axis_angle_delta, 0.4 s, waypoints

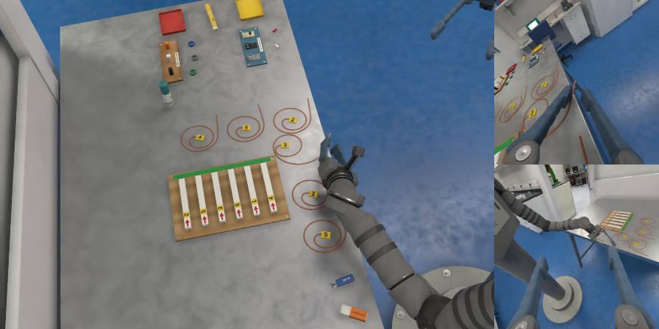R 349 -306 286, 17 89 -43, 98 -21 -6, 124. L 587 -92 7, 42 -81 -42, -80 -10 -59, 20. Camera 340 752 1326, 28 -45 -85, -91 -42 -8

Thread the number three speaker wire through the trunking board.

right position: 0.0 0.0 0.0
left position: -0.5 -0.3 -0.2; rotation: 0.10 0.91 -0.41 1.2; gripper: 0.0
